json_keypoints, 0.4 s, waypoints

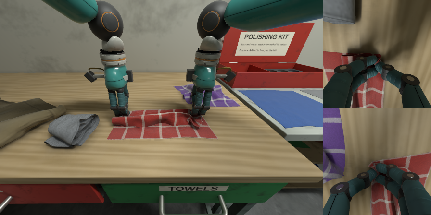R 513 -114 839, 0 1 -100, -100 -1 0, 0, tips 0 -10 144, 12 6 146, -12 3 146. L 512 123 838, 0 0 -100, 100 0 0, 0, tips 0 5 145, 12 -8 147, -12 -6 144. Base. Head 0 33. Camera 197 0 1054, 84 0 -54, 0 -100 0
{"right": {"points": [512.7, -115.2, 958.6, 522.6, -114.2, 838.6, 502.6, -114.4, 838.6], "thumb": [0.0, -9.7, 144.4], "index": [11.5, 5.7, 145.6], "middle": [-11.5, 3.2, 146.4]}, "left": {"points": [511.4, 122.3, 957.8, 521.8, 122.9, 837.8, 501.8, 122.9, 837.7], "thumb": [0.0, 5.3, 145.0], "index": [11.5, -7.8, 146.6], "middle": [-11.5, -5.7, 143.9]}, "base": [0.0, 0.0, 0.000], "head": [0.000, 0.576]}

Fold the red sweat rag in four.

{"right": {"points": [510.9, -116.9, 966.6, 520.5, -116.3, 846.5, 500.5, -116.5, 846.6], "thumb": [0.0, 8.8, 134.9], "index": [11.5, -7.6, 139.0], "middle": [-11.5, -12.2, 138.2]}, "left": {"points": [510.6, 123.1, 967.7, 520.8, 123.8, 847.7, 500.8, 123.9, 847.6], "thumb": [0.0, -15.1, 133.2], "index": [11.5, 10.2, 138.0], "middle": [-11.5, 3.5, 139.5]}, "base": [0.2, 0.0, 0.000]}
